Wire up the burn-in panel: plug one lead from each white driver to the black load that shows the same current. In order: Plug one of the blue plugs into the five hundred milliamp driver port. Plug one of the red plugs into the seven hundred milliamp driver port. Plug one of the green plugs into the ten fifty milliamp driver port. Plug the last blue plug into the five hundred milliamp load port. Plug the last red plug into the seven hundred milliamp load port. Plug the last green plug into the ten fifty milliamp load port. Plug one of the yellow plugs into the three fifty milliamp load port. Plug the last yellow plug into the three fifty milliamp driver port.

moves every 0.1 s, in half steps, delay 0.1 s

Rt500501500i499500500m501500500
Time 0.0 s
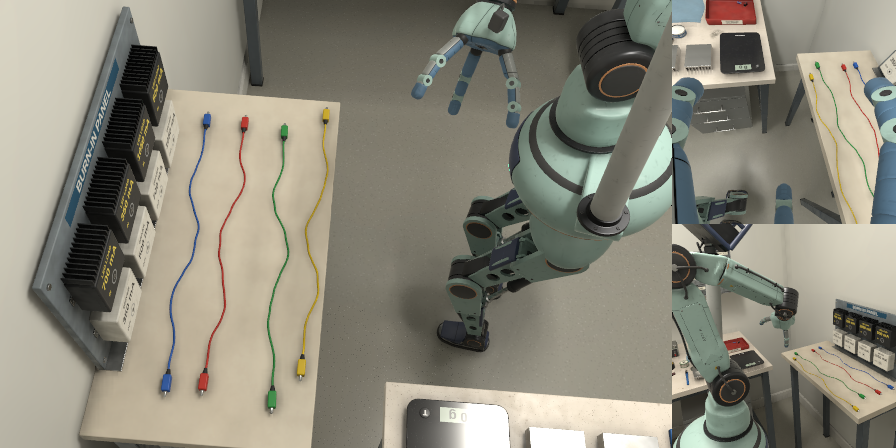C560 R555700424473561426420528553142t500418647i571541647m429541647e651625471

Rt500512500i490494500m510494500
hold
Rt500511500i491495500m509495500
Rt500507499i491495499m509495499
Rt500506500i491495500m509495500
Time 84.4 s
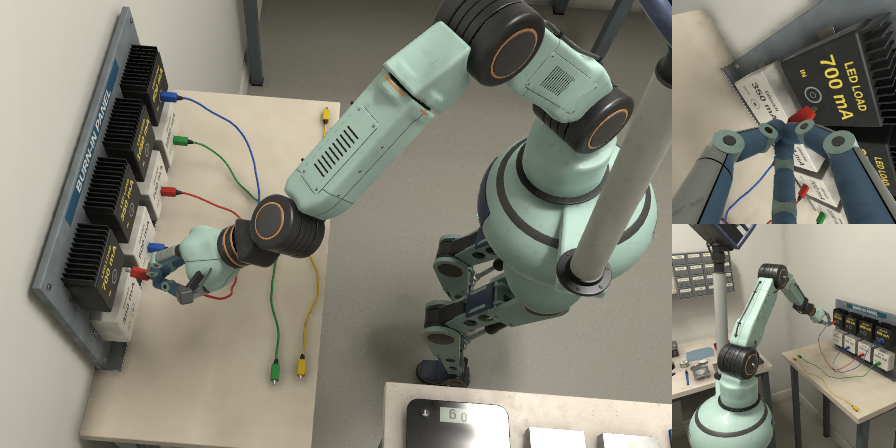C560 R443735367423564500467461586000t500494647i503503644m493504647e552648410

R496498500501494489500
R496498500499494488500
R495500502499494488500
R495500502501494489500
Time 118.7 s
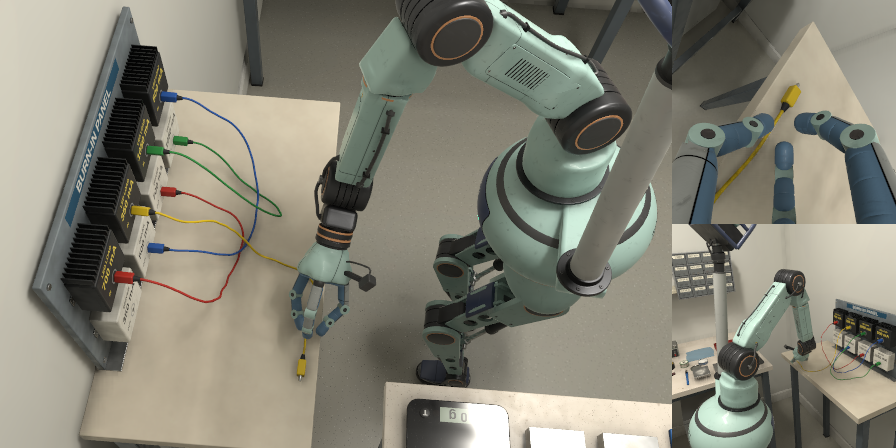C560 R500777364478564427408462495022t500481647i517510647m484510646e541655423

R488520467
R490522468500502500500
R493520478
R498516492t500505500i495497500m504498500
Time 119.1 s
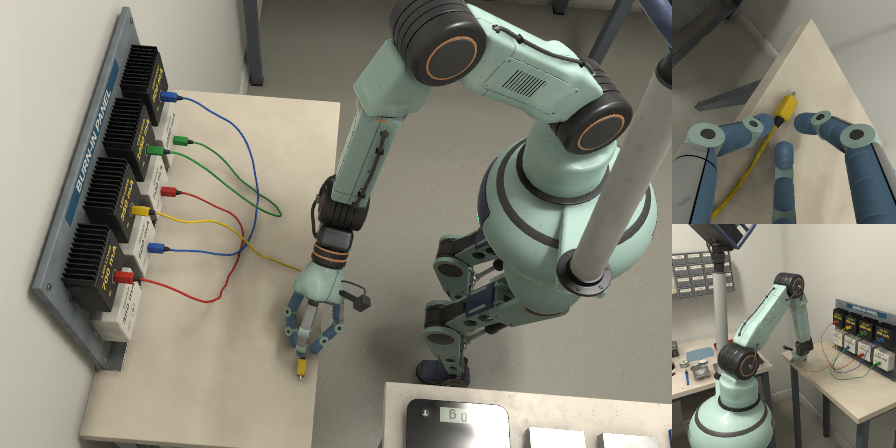C560 R497782357476564427408462496022t500481647i517510647m484510646e538659419

R498510499
R500506500t500505500m504498500
R500506500t500505500i495497500m504497500
R500508500t500505500i495497500m504497500
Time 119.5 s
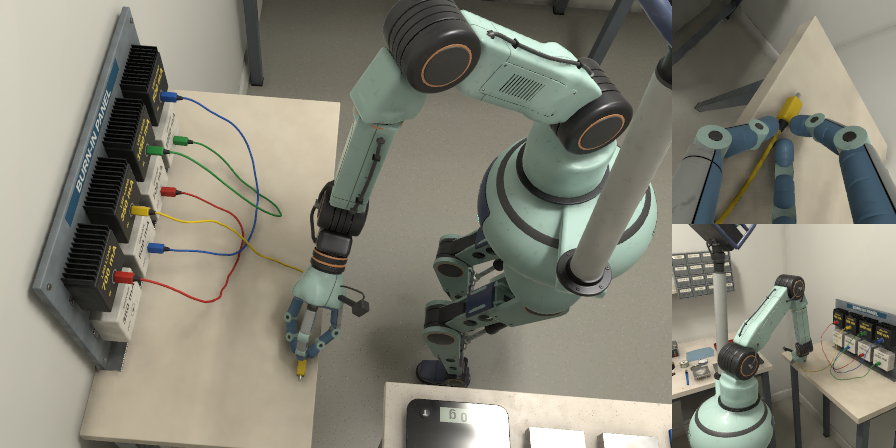C560 R497784356476564427408462497012t500487646i512507647m487508646e537661417

Rt500504500i495497499m504497500
R500506500t500504500i495497499m504497500
R500506500t500504500i499499499m504497500
Rt500504500m504497500
Rt500505500m505496499
Rt500502499i494497498m504496498
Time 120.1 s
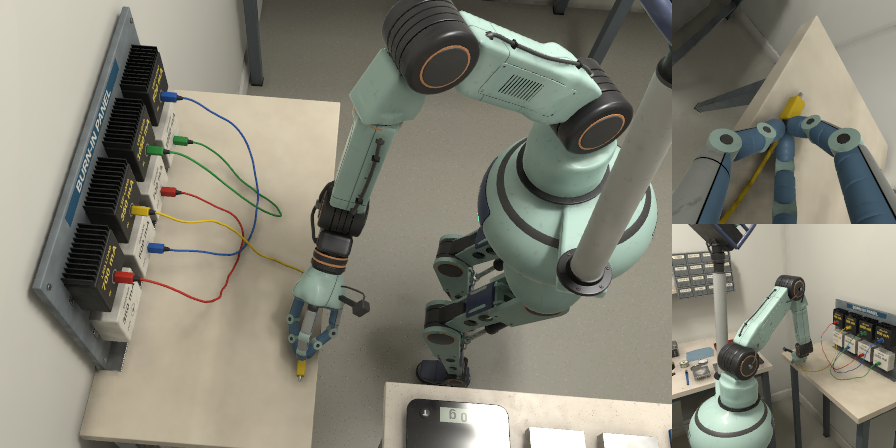C560 R497784356476564427408461497003t500494647i510505647m492506648e537662417

R498506499t500506496i489494495m509493494
R498502499502502501500t500506496
R498490499500508500500
R496476500500514500500
R486462504499524502500t500507497m509494495
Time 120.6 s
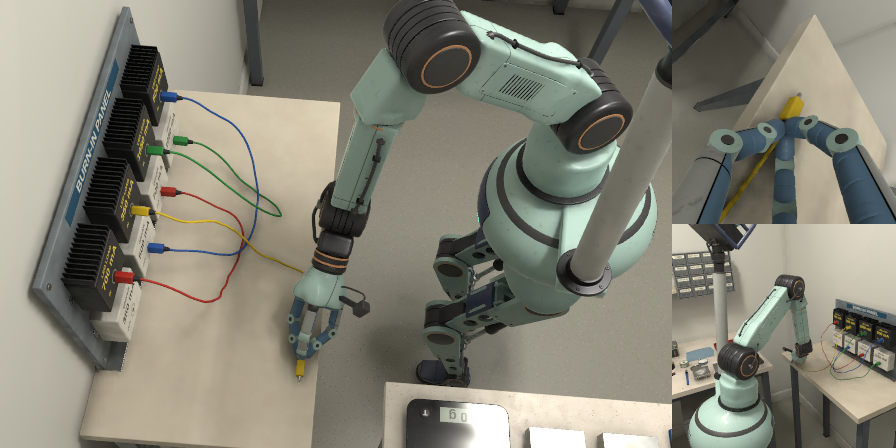C560 R497783356473564428408461500000t500493647i507504646m493505647e538659417

R477456506496534503500t500508496i491495495m510493494
R468464505496536503500t500509496i490494494m511492493
R460472508496536503500t500510495i489494493m512492492
R454478510496536503500i488493493m513491492
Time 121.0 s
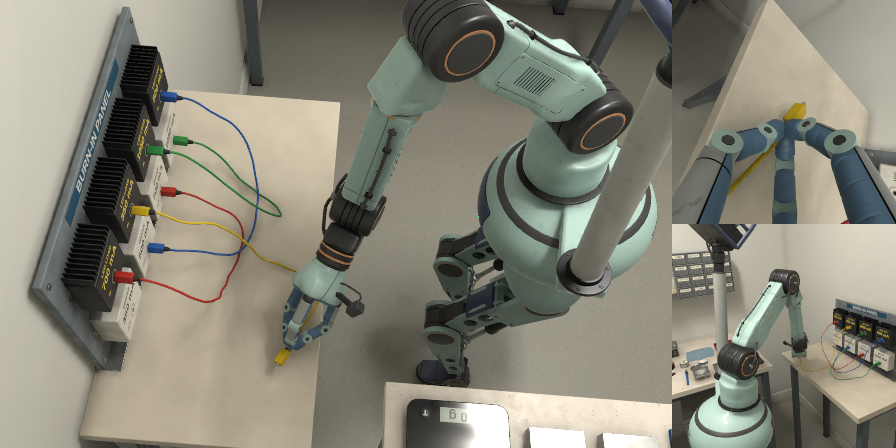C560 R490774358455562435411460523000t500494647i506504646m493505647e544653416

R451482510496538503500t500511494i487492492m514490491
R451484508498538504500t500512494i486492491m515490490
R451486508497536505500t500513493i485491490m516489489
R450488510497536505500t500513492i484491489m517489488
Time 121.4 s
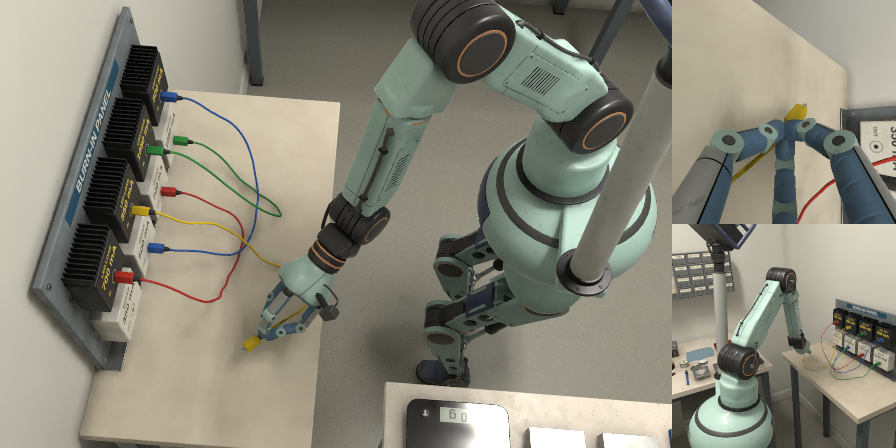C560 R480771360440559447420460545000t500494647i506504646m493505647e545653414

R448490509498538504500t500514492i483490488m518488487
R448492509498538504500t500515491m519488486
R448492509499538506500i483489487m520487486
R448490509499536506500t500516490i482488486m521487484
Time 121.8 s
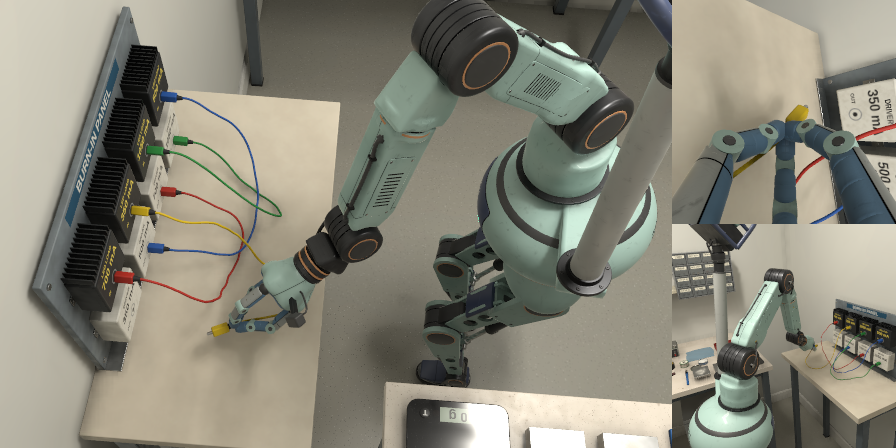C560 R467768363424556467439459568000t500495646i505504646m494505647e545655408

R449490507500536504500t500517490i481488485m521486484
R446492508500538504500t500517489i480487484m522486483
R447494506499536506500t500518489i479487484m523485482
R449498507499536506500t500519488i478486482m524485481
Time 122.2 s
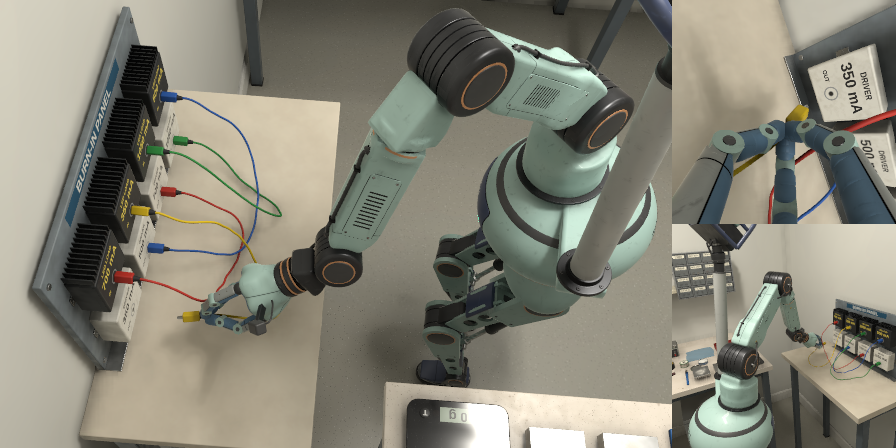C560 R455766365416553488462458582000t500495646i504504646m494505647e544660403

R454500505500532504500t500520487i477486481m525484479
R462500503499522502500m526484479
R474502502500510500500t500521486i476485479m526483478
hold
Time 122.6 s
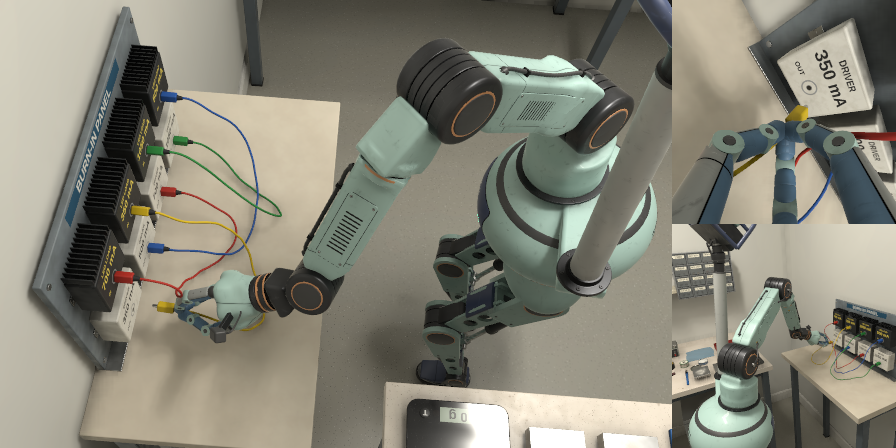C560 R446766366414552505479457588000t500495646i504504646m494505647e541666399

R497500501t500519488i478486482m524485481
hold
hold
hold
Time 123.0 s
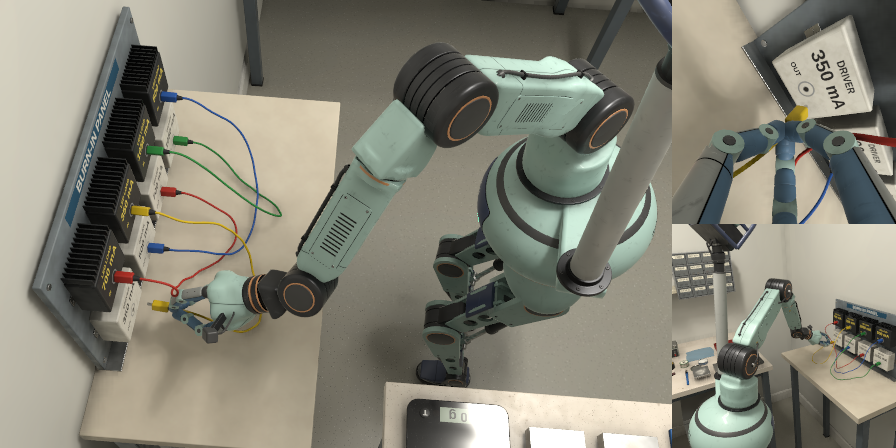C560 R445766367415552505480457588000t500495646i504504646m494505647e541666399

hold
hold
hold
hold
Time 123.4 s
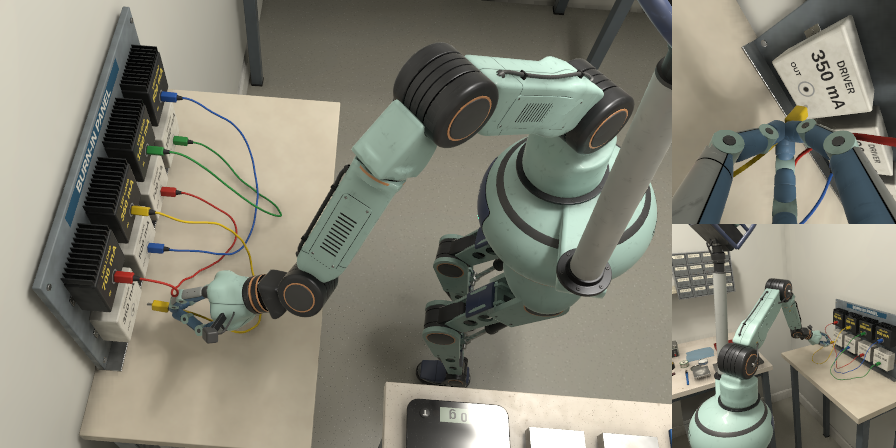C560 R445766367414552505480457588000t500495646i504504646m494505647e541666399

hold
hold
R494500499500494500500
R489502499499486497500m524485480
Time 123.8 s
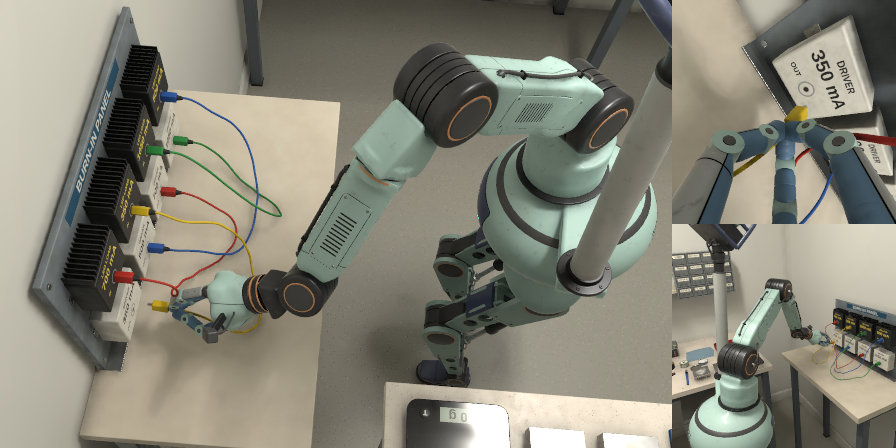C560 R445766367414552505480457588000t500495646i504504646m494505647e541666399

R488502498500484496500
R488502498500484496500
R488500498
R487500500499496497500
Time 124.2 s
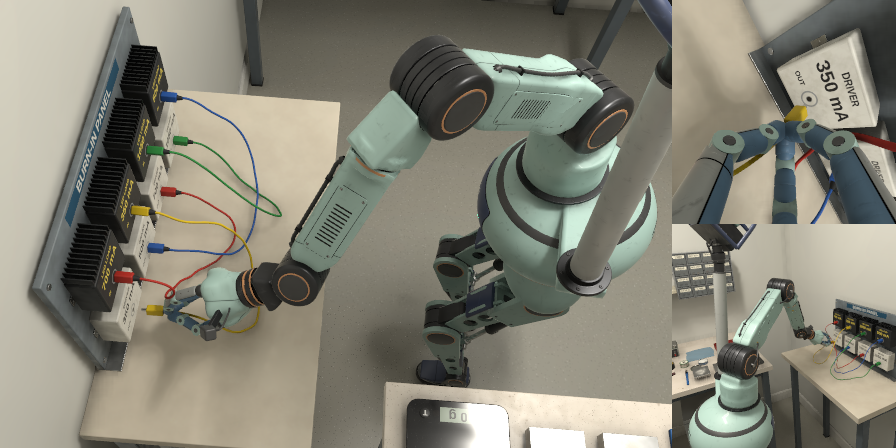C560 R443767366416554496469458585000t500495646i504504646m494505647e540666402

R487500502
R487500502
R488500501
R491500500
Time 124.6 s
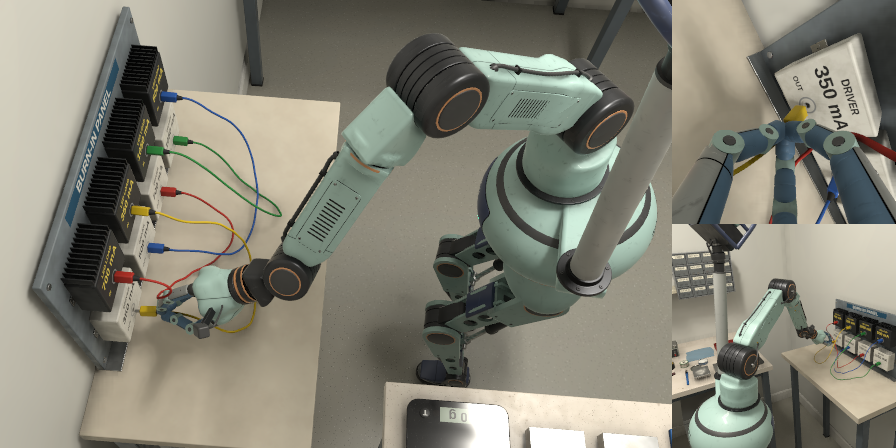C560 R440767366416555495467458585000t500495646i504504646m494505647e538667403

R491500500
R490500502t500521486i476484479m526483477
R491500500t500524483i472482474m530481472
Rt500528479i468480468m534479466
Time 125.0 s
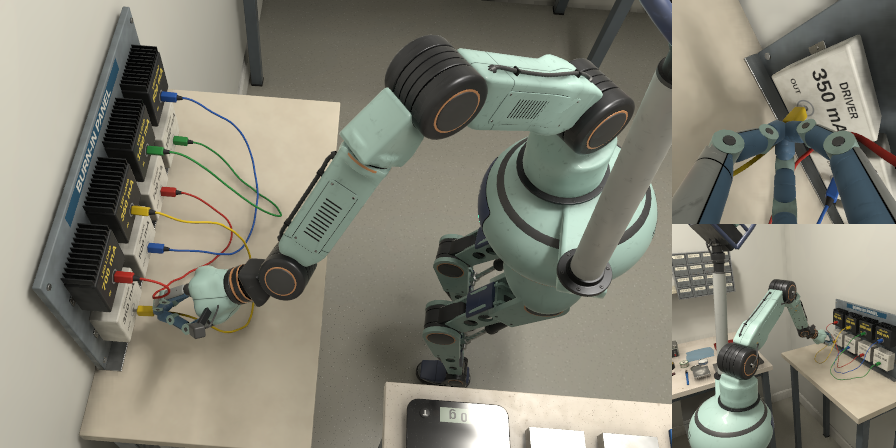C560 R439767366416555495467458585000t500495646i504504646m494504647e538667403

Rt500531475i465478462m537478460
Rt500534472i462477456m540476454
R495500502501502503500t500536467i460476449m542475447
R495502502500504513500
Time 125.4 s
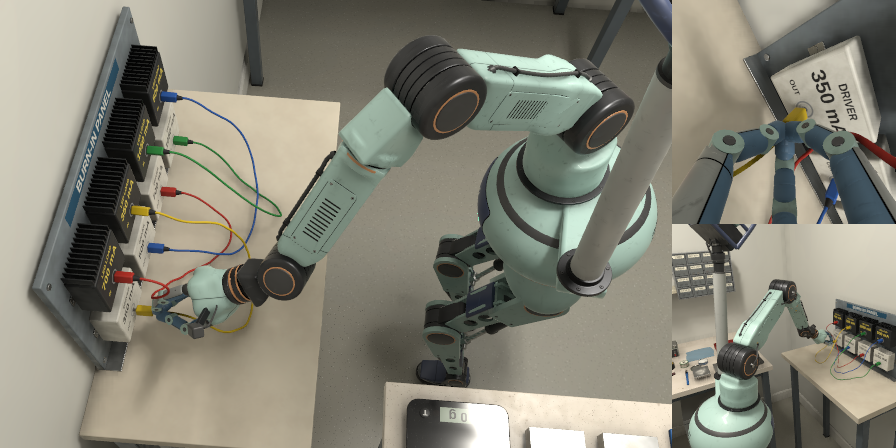C560 R438767366416554495467458585000t500495646i504504645m494504646e538667403

R493504501499506524500i461476450
R491504500500508530500t500536468m541475448
R489502499500508530500
R488504498500508530500
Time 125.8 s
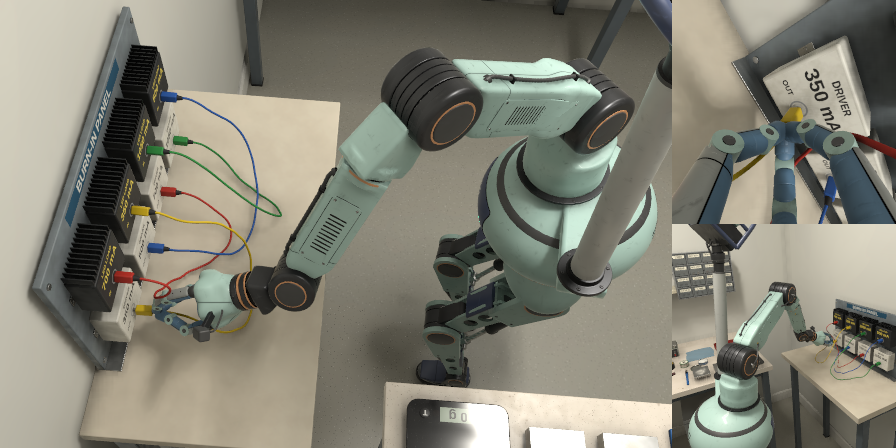C560 R438767366409542498477454586000t500496645i504504645m494504646e537671400

R487504500501508532500
R487504500501508532500
R482502500500508530500
R478502502499506520500
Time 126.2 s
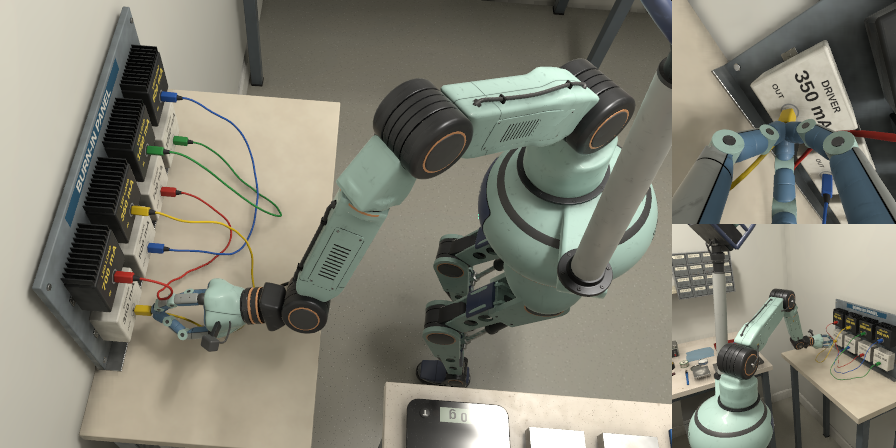C560 R438767366402520504494450587000t500496645i504504645m494504646e534683394

R476500503
R473498504
R469498504
hold
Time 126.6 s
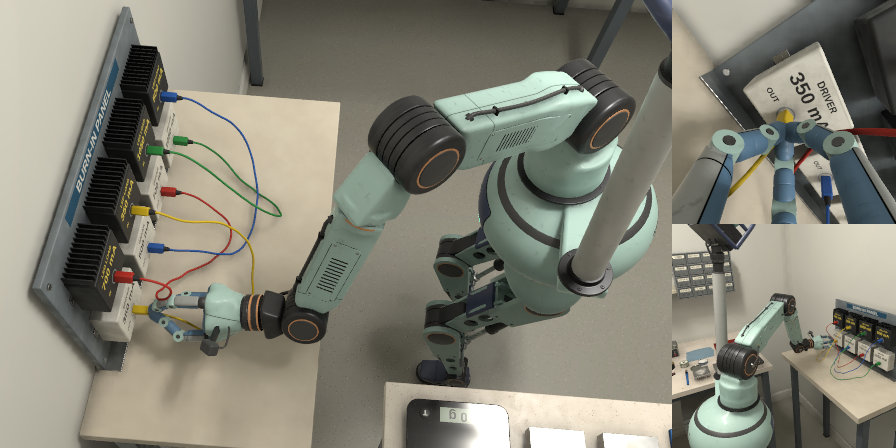C560 R436767366401514506498450587000t500496645i504504645m494503645e533685394

Rm541476450
hold
hold
R486498501t500532473i464478459m538478458
R497498501t500528479i468480468m534480467
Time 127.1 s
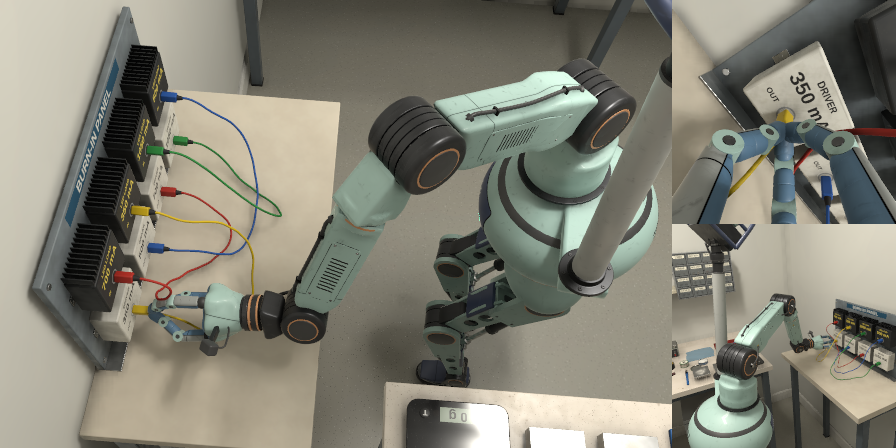C560 R436767366401514506498450587000t500496645i504504645m494503645e534685394

R499498502t500523484i473483476m529484475
R497498501t500520487i477485481m526486480
R496498500t500513491i484490487m518490486
Rt500498498i500499497m503499496
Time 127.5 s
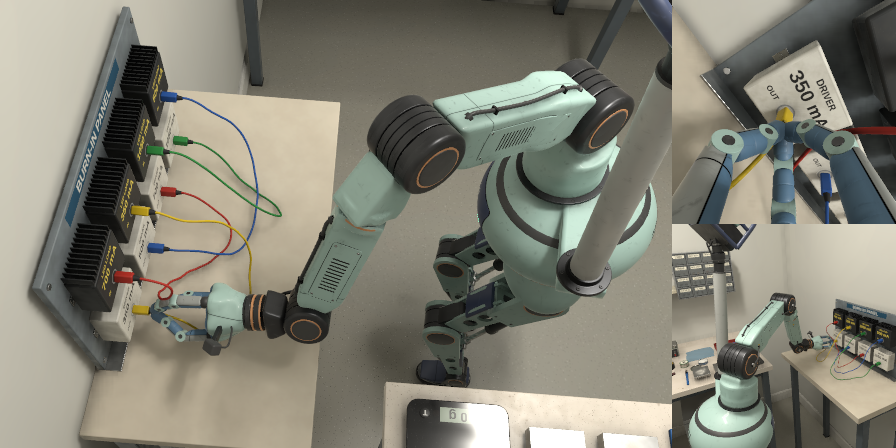C560 R437767366401514506498451587000t500495646i504504645m494503646e534684394

Rt500488500i511505501m491506500
Rt500486501i512506502m490508501
R497500501t500486502m489509502
Rt500494501m491507502
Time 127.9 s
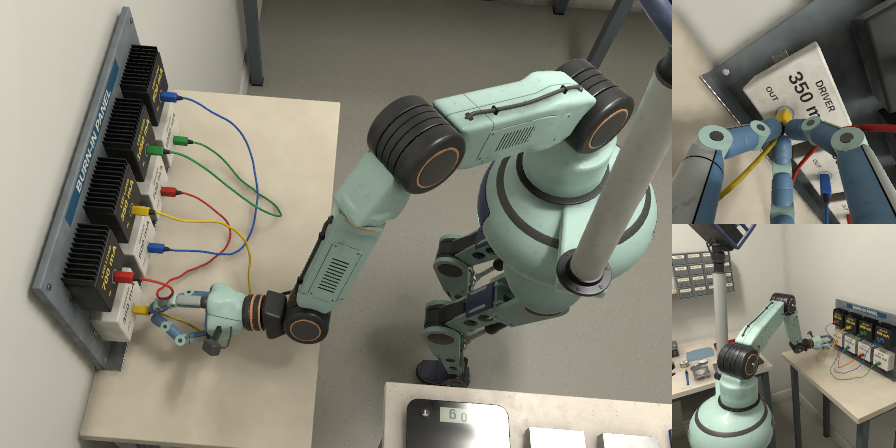C560 R437767366401514506498451587015t500483646i513508646m487507645e534685394

Rt500499500m498502500
Rt500502500m501499500
hold
R503500499
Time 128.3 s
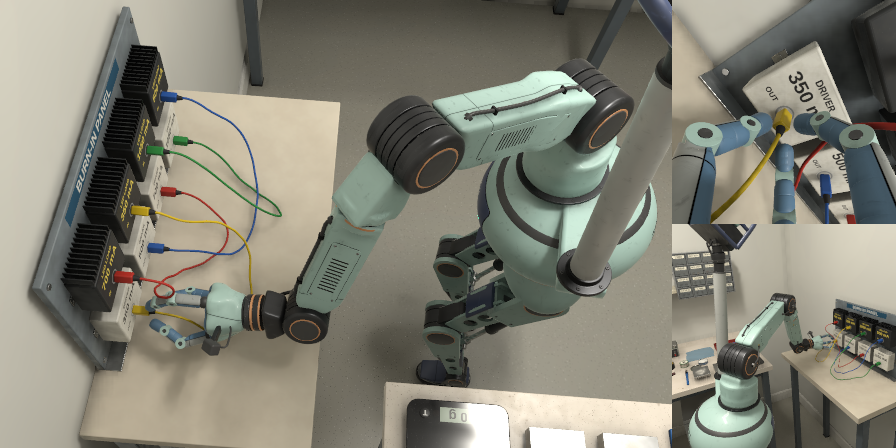C560 R437767366401514506499451587023t500480646i516509647m482510646e534685394

hold
hold
hold
R517494498
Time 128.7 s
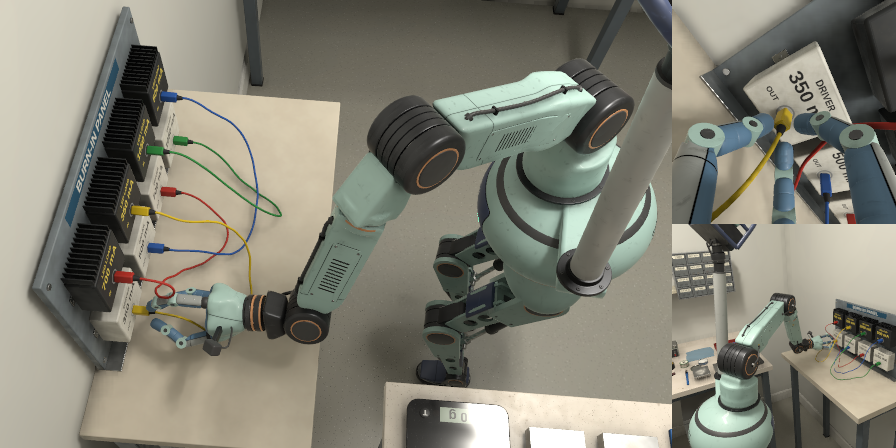C560 R437767366401514506499451587022t500481647i516509647m483510646e534684393

R539488496
R558482488
R572480479t500499500i501501500m499501500
R577476471500498496500
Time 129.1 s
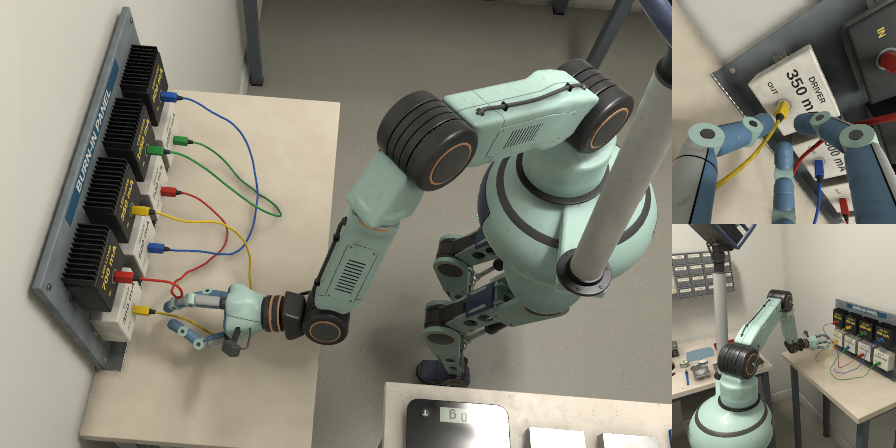C560 R447764364401514506498451587022t500481647i516509647m483510646e537680392

R574474467500496491500t500494500i506503500m495503500
R571468465499494484500t500490500i509505500m492505500
R564462464500492479500t500495500i505503500m495503500
R555448468500490479500t500486500i513507500m488507500
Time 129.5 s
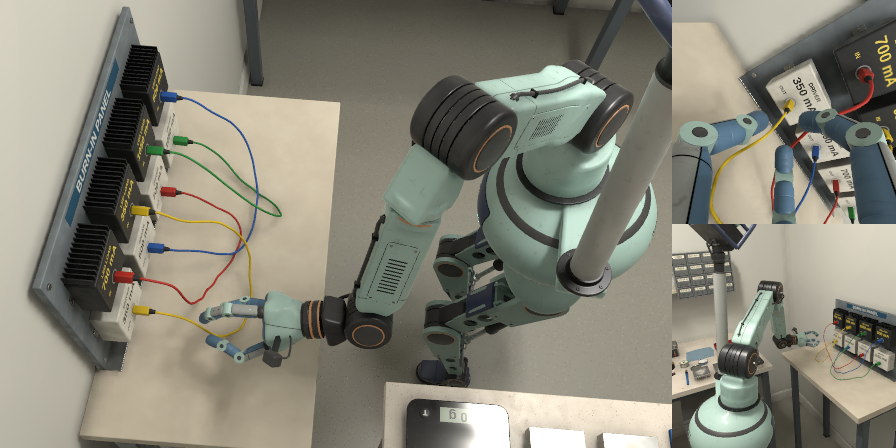C560 R465757356403524501489452587037t500473647i523513647m477513646e549665389

R546434472501490478500m490506500
R536426479501490476500
R530420482501490476500
R522420484501490478500
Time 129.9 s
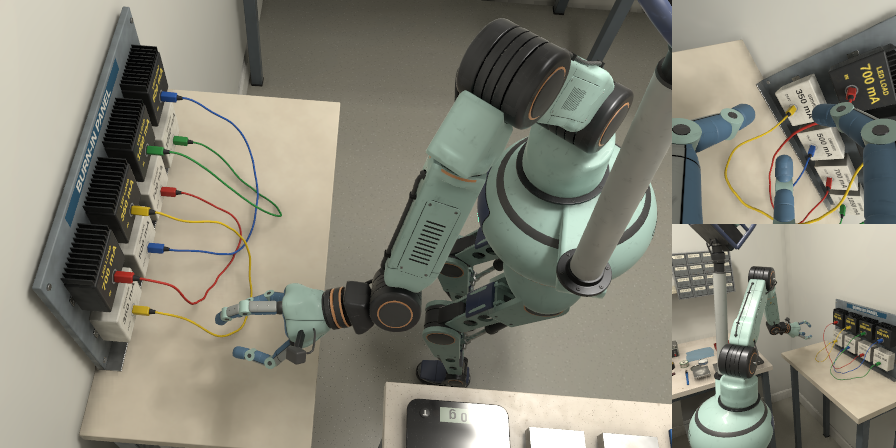C560 R474742351409540494474454585059t500462647i533519647m468519646e561647398

R518426487501492480500
R513444489502494488500
R508466493501496494500
R502484496
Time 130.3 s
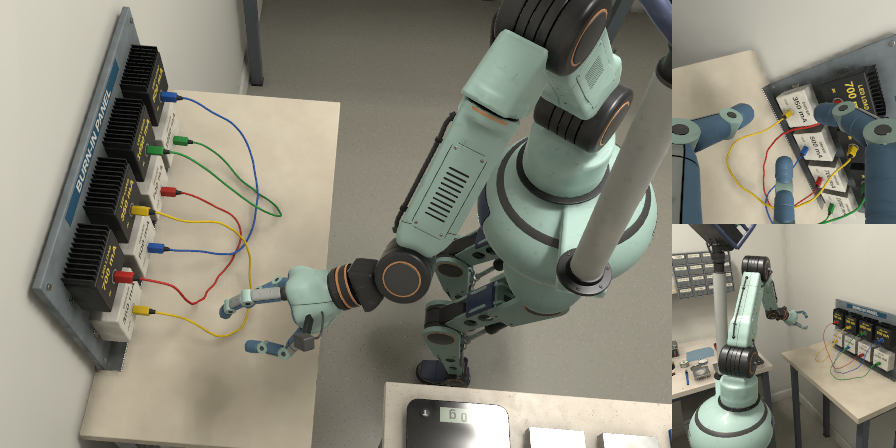C560 R477730348414549490465456583060t500462647i533519647m467519646e568639406

hold
R500500500
hold
hold
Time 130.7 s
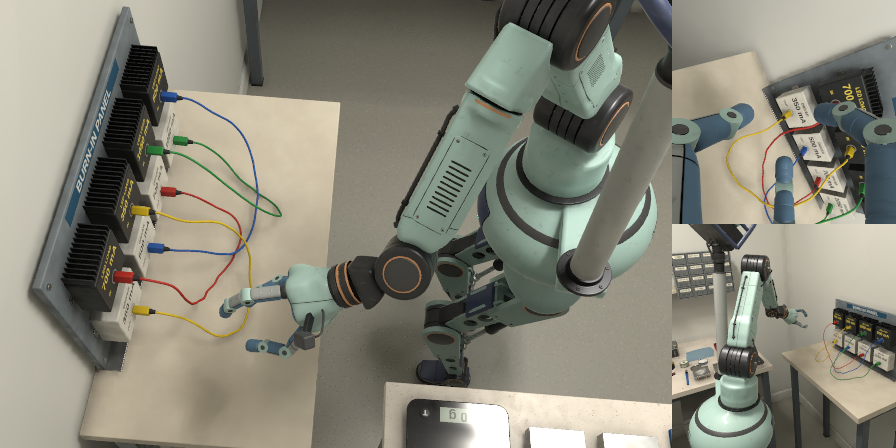C560 R477729348414550490465456583060t500462647i533519647m467519646e569638406

hold
hold
hold
hold
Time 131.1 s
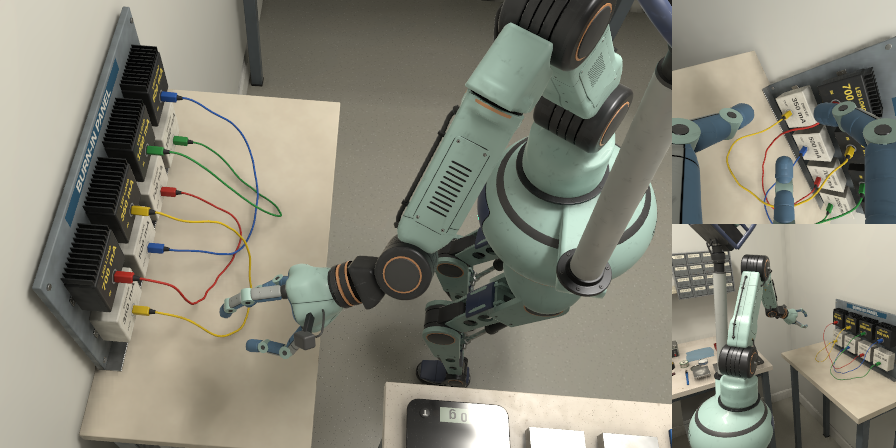C560 R477729348414550490465456583060t500462647i533519647m467519646e569638406

hold
hold
hold
hold
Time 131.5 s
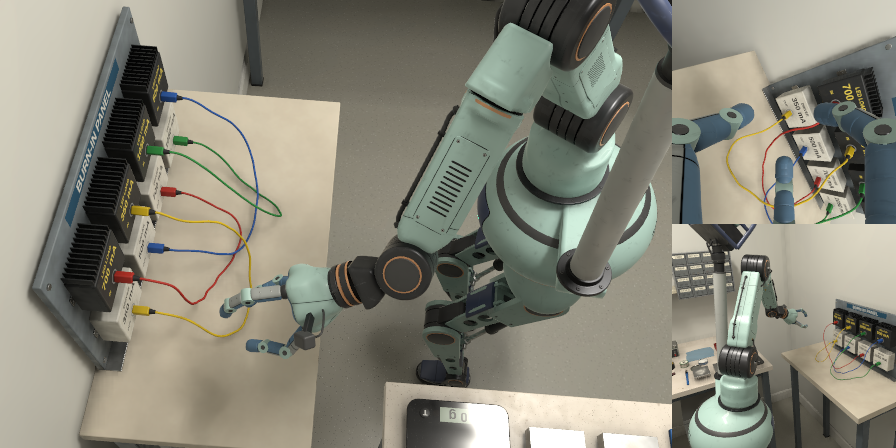C560 R477729348414550490465456583060t500462647i533519647m467519646e569638406

done
